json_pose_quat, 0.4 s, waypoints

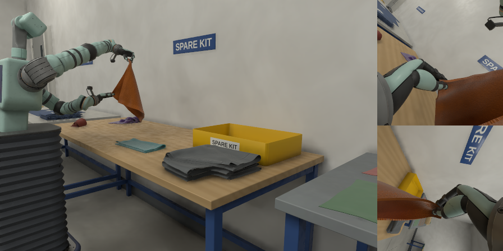R 592 -126 469, -28 -76 -59, 88 -45 15, 0, tips 13 32 105, 19 42 106, 3 37 105. L 523 -17 270, 91 -39 16, -40 -92 1, 0, tips 12 -33 106, 19 -45 106, 4 -42 105. Base. Camera -321 -1569 349, 68 71 -16, 72 -69 0
{"right": {"position": [0.592, -0.126, 0.469], "rotation": [0.294, 0.776, 0.436, -0.347], "gripper": 0.000, "thumb": [0.013, 0.032, 0.105], "index": [0.019, 0.042, 0.106], "middle": [0.003, 0.037, 0.105]}, "left": {"position": [0.523, -0.017, 0.270], "rotation": [0.158, 0.635, -0.128, 0.745], "gripper": 0.000, "thumb": [0.012, -0.033, 0.106], "index": [0.019, -0.045, 0.106], "middle": [0.004, -0.042, 0.105]}, "base": [0.000, 0.000, 0.000]}

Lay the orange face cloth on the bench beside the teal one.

{"right": {"position": [0.588, -0.122, 0.458], "rotation": [0.278, 0.784, 0.465, -0.304], "thumb": [0.017, 0.064, 0.089], "index": [0.015, 0.020, 0.094], "middle": [0.004, 0.029, 0.099]}, "left": {"position": [0.530, 0.008, 0.275], "rotation": [0.252, 0.582, -0.183, 0.751], "thumb": [0.016, -0.068, 0.088], "index": [0.015, -0.021, 0.094], "middle": [0.004, -0.032, 0.099]}}
